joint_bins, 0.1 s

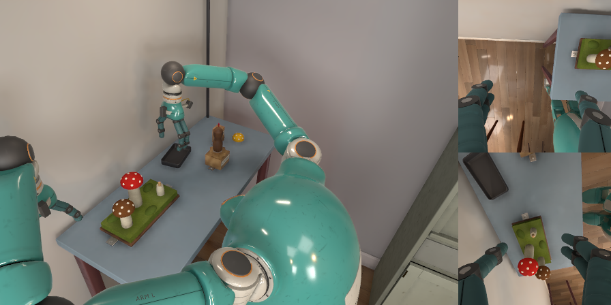R joints 113 61 -67 92 -67 99 73, 465 -135 248, 2 11 -99, -98 20 1, 86, tips 0 -52 145, 12 51 146, -12 51 147. L joints 111 86 -67 93 -68 112 -52, 432 349 280, 1 -1 -100, 0 -100 0, 126, tips 0 75 145, 12 -74 147, -12 -74 147. Torso joints 469. Base. Camera -100 548 865, 36 -71 -61, -88 -48 5

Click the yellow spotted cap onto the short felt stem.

124 139 129 131 128 131 121 174 128 128 128 128 128 128 128 128 128 128 128 128 128 128 128 128 255 128 128 128 128 128 128 128 128 128 128 128 128 128
